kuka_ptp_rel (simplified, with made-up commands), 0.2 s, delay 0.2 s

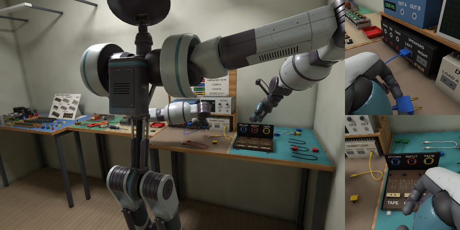R joints 43 106 -60 128 99 -29 42, 415 -412 1045, -16 57 -81, 94 -17 -31, 10, tips 24 37 134, 26 79 135, 9 54 92. L joints 59 15 -77 101 5 -110 147, 655 -71 905, 48 -21 -85, -37 -93 2, 14, tips 25 -34 134, 26 -80 136, 9 -56 78. Torso joints 553. Base. Camera -743 -476 1383, 88 41 -24, 41 -91 -6

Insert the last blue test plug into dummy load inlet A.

R: PTP_REL {A1 -0.04, A2 -0.01, A3 -0.03, A4 0.01, A5 -0.06, A6 0.02, A7 0.04}
R: GRIP(10.0)
L: PTP_REL {A1 2.11, A2 -2.47, A3 -1.19, A4 -6.75, A5 3.25, A6 0.22, A7 4.39}
L: GRIP(0.0)
